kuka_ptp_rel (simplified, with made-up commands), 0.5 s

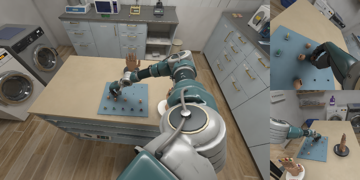R joints 58 63 -96 84 71 -16 7, 541 -309 28, 2 1 -100, 92 40 2, 9, tips 14 35 124, 24 60 126, 6 59 125, -10 40 63, -21 39 57. Torso joints 884. Base. Camera 104 -60 717, 41 -44 -80, -73 -68 0

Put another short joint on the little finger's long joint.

PTP_REL {A1 2.97, A2 2.56, A3 0.38, A4 2.15, A5 5.09, A6 -2.85, A7 -4.54}
GRIP(0.0)
SET_middle({middle_x 0.0, middle_y -1.5, middle_z 0.0})
SET_ring({ring_x 0.2, ring_y -0.1, ring_z -4.5})
SET_little({little_x -0.5, little_y 0.9, little_z -3.0})
